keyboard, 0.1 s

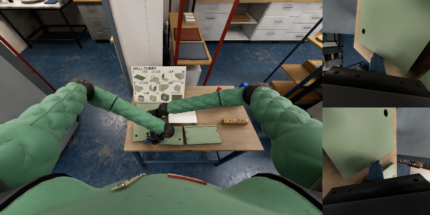R -119 839 458, -68 73 -5, -73 -68 -6, 0. L -105 840 298, -68 73 -6, 73 68 6, 0. Base. Head 0 54. Camera 857, 0 82 57, 100 0 0

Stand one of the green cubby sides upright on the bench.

-
